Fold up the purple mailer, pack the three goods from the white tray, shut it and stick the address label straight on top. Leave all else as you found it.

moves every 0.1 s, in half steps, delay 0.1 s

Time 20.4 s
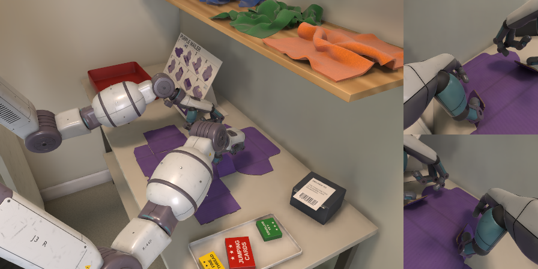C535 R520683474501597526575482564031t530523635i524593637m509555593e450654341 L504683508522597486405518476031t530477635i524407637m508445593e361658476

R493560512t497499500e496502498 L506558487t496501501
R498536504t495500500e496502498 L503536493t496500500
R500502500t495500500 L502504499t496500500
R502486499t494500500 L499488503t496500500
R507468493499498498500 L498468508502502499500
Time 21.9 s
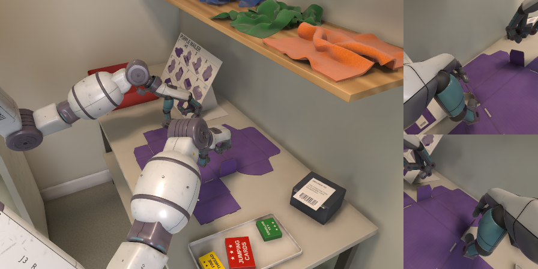C535 R507669456504597522571481568030t523523635i524593637m509555593e454651319 L480669508520597491403518482030t523477635i524407637m508445593e341658481

R502504503
hold
hold
hold
L496500498
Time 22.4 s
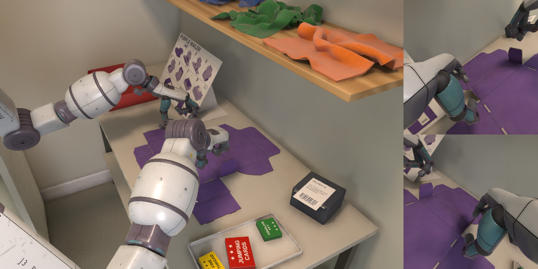C535 R506669455504598521570482569030t523523635i524593637m509555593e454651318 L479669508519598491403518482030t523477635i524407637m508445593e340658481

R499502498 L496500498
L497502499
hold
hold
hold
L500500500e505504490
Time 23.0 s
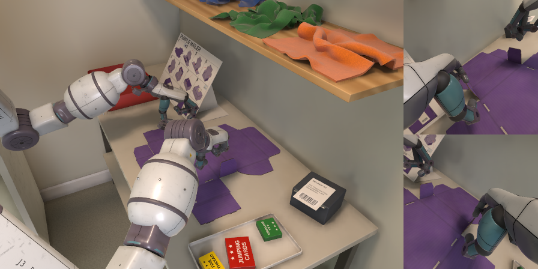C535 R506669454504598521570482569030t523523635i524593637m509555593e454651318 L478669508519598491403518482030t523477635i524407637m508445593e340658481

Le517514470
Le528522451
Le533526444
Le536522444
Le532518453
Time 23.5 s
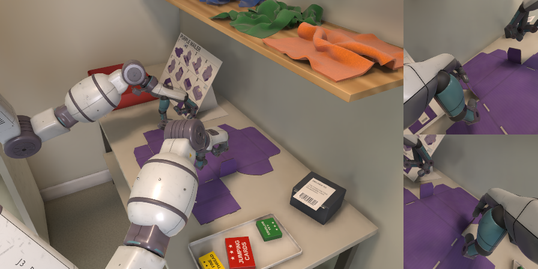C535 R506669454504598521570482569030t523523635i524593637m509555593e454651318 L478669508520598490403518482030t523477635i524407637m508445593e344661473

hold
hold
hold
hold
hold
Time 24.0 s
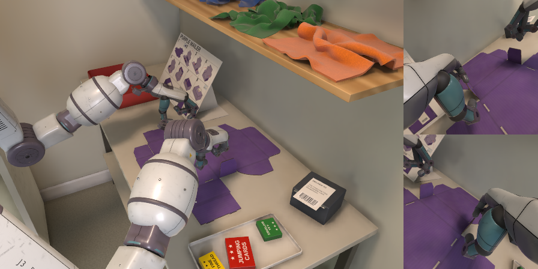C535 R506669454504598521570482569030t523523635i524593637m509555593e454651318 L478669508519598491403518482030t523477635i524407637m508445593e348663467

R471504469497498499500 L458504494503504501500
R443508437496494498500 L414508488506506501500
R423510416493492497500 L386510485507506503500e394504482
R423504416494492494500 L388506484507506503500e399498479
R427508419492494495500 L396510486507508503500e401492482
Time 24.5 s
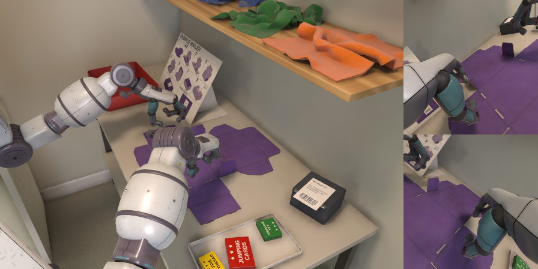C535 R497670444504598519568483571030t523523635i524593637m509555593e449652307 L465670507518598493403517485030t523477635i524407637m508445593e335664466

R435522420493494497500 L404522490506508506500e400488485
R454546432492492498500 L420546501506508506500e415488486
R477570441491492496500 L439570513505508504500e432488486
R494594461491492496500 L464594518505508504500e455494486
R503600479493494497500 L485600517507506503500
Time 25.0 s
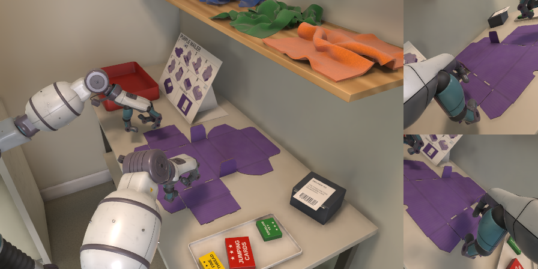C535 R483678426507599514563485576030t523523635i524593637m509555593e441649287 L442679506516599498401515493030t523477635i524407637m508445593e312662461

R506576494 L496576509
R503542498 L499544503
R500522500 L500520500
R499520498 L499520498501500502500
R499514498
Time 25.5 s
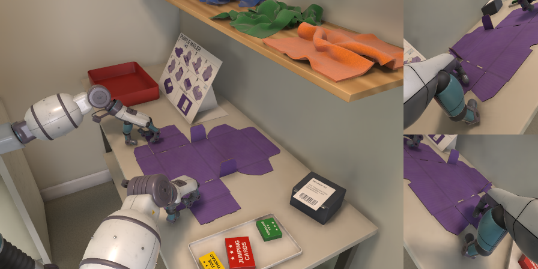C535 R484694423508599511561486578030t523523635i524593637m509555593e437650284 L440695508514599500401514496030t523477635i524407637m508445593e309661459

L500508500
hold
Rt501498501 Lt501501501
hold
R500502504 L503504498
R498500511 L506502491
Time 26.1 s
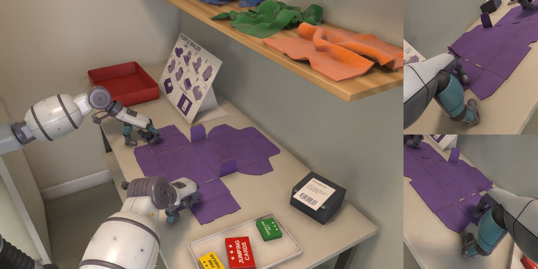C535 R483695423508599511561487578029t524524634i524593637m509555593e436650284 L440696508513599501401513496030t523476634i524407637m508445593e309661459

R492500517t501498502 L511500484t502501502
R491500520 L513500480
R492500517t501498501 L510502482t502501502
Lt502501501
R497502507t504500500 L505502492
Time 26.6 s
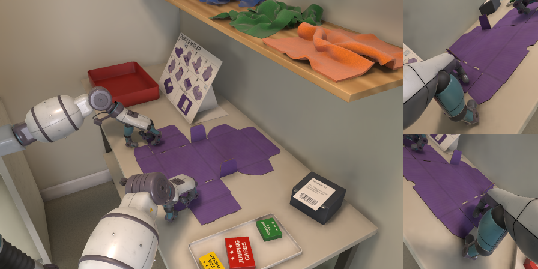C535 R482695426508599510560487579032t521522635i524593637m509555593e436652287 L442695505513599501401513496031t521477635i524407637m508445593e310662458

R499500506 Lt505500500
R499498506t506501500 L504500495t506500500
R497496507 L504498495t507500500
R496492505t506502499 L503492493t507500499
R496484505t507502499 L503484493t507499499
R493468512e510498508 L506470487t508499498
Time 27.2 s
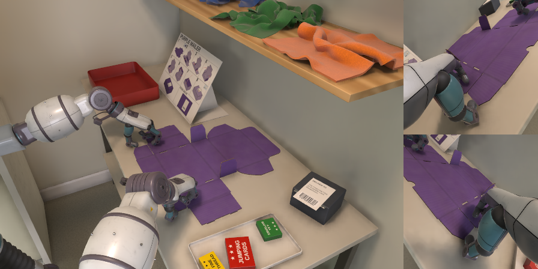C535 R482694426508599510560487579032t521521636i524593637m509555593e436652287 L442695505513599501401513497032t521478636i524407637m508445593e310662458

R488448522t508502498 L511450476t508498498e515506493
R480436536 L518440465e521508489
R474440548504502502500t509502498 L525444451496496498500t509498499
R470456557508508505500t509502499 L530460443491492496500t509499500
R468478561512516507500 L534478438487486494500t508500501
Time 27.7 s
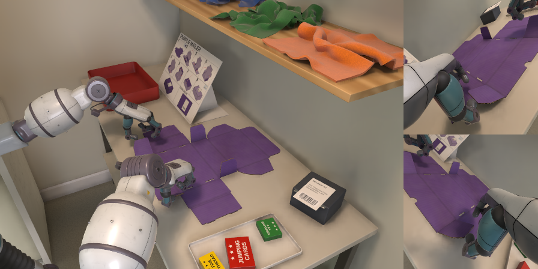C535 R480681431508599512560486579029t524524633i524593637m509555593e440651292 L444682500514599501401514497030t523476633i524407637m508445593e313662458

R468494561515520509500t504499502 L534496438483480492500
R468512561516520511500t501498503 L532514439480478491500t502503503
R471530554518520510500t500497503 L530532443480478491500t500504503e498510444
R475542549518520510500t499497502 L528542451480480491500t500503502e475498480
R479556537515518509500t498497501 L518556465484484494500t499502501e468494494
